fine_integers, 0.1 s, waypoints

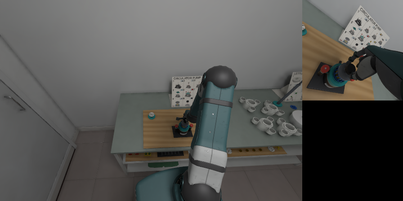R 506 -198 934, 0 0 -100, 90 -43 0, 5, tips 1 32 124, 29 61 125, 6 44 77. Camera 18 159 1739, 67 -12 -73, -18 -98 0
50605,-19755,93408,-26570,-16757,39,535,75,3206,12398,2890,6068,12516,583,4412,7744

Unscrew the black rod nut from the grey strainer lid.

50689,-19802,93389,-26538,-16792,19,0,-184,3375,12408,3068,5983,12522,676,4421,7599
